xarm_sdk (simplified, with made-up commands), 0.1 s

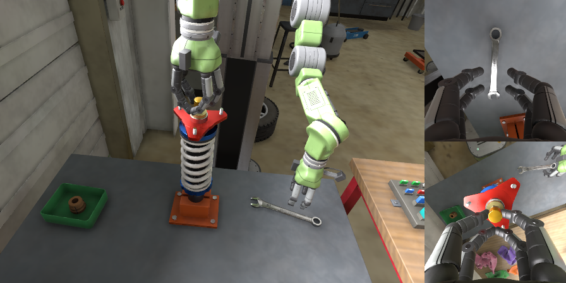R 604 -73 416, 0 1 -100, 28 96 1, 15, tips 18 -15 145, 18 16 145, -18 4 145, -18 -4 145. L 542 241 100, 0 0 -100, 98 -18 0, 40, tips 18 28 146, 18 -28 146, -18 -28 146, -18 28 146. Base. Camera 1073 20 726, -75 -8 -65, -16 98 6
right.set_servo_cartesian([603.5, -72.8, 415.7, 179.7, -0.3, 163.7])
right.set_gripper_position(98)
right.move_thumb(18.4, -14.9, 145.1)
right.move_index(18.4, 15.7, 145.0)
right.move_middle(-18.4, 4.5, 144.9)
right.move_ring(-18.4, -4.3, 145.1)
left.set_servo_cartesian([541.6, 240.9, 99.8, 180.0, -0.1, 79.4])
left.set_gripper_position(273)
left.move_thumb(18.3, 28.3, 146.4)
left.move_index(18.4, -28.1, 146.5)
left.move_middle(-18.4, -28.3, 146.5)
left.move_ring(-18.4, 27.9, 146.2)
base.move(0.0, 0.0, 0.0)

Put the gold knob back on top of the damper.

right.set_servo_cartesian([603.2, -72.2, 418.7, 179.7, 0.1, 163.7])
right.set_gripper_position(1)
right.move_thumb(18.5, 21.3, 122.0)
right.move_index(18.4, -33.2, 108.8)
right.move_middle(-18.4, -40.0, 103.4)
right.move_ring(-18.4, 41.2, 103.4)
left.set_servo_cartesian([541.2, 241.0, 100.2, 180.0, 0.0, 79.4])
left.move_thumb(18.3, 28.2, 146.4)
left.move_index(18.4, -28.0, 146.5)
left.move_middle(-18.4, -28.7, 146.4)
left.move_ring(-18.4, 28.2, 146.0)
base.move(0.1, 0.0, 0.0)
